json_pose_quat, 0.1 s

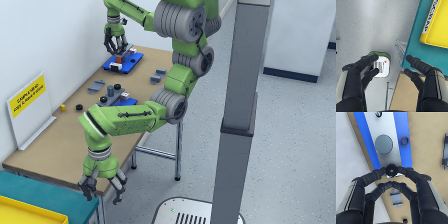R 497 -375 979, 0 0 -100, -96 30 0, 20, tips 18 -18 146, 18 18 147, -18 4 143, -18 -5 143. L 223 504 986, 0 0 -100, 100 6 0, 60, tips 18 38 147, 18 -38 147, -18 -38 147, -18 38 147. Base. Camera -123 1251 1836, 18 -80 -57, -97 -23 2
{"right": {"position": [0.497, -0.375, 0.979], "rotation": [0.002, 0.594, -0.805, -0.001], "gripper": 0.020, "thumb": [0.018, -0.018, 0.146], "index": [0.018, 0.018, 0.147], "middle": [-0.018, 0.004, 0.143], "ring": [-0.018, -0.005, 0.143]}, "left": {"position": [0.223, 0.504, 0.986], "rotation": [0.001, -0.685, -0.728, 0.000], "gripper": 0.060, "thumb": [0.018, 0.038, 0.147], "index": [0.018, -0.038, 0.147], "middle": [-0.018, -0.038, 0.147], "ring": [-0.018, 0.038, 0.147]}, "base": [0.000, 0.000, 0.000]}

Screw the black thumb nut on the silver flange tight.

{"right": {"position": [0.498, -0.376, 0.979], "rotation": [0.002, 0.547, -0.837, -0.002], "gripper": 0.005, "thumb": [0.018, 0.009, 0.133], "index": [0.018, -0.021, 0.125], "middle": [-0.018, -0.022, 0.125], "ring": [-0.018, 0.021, 0.126]}}
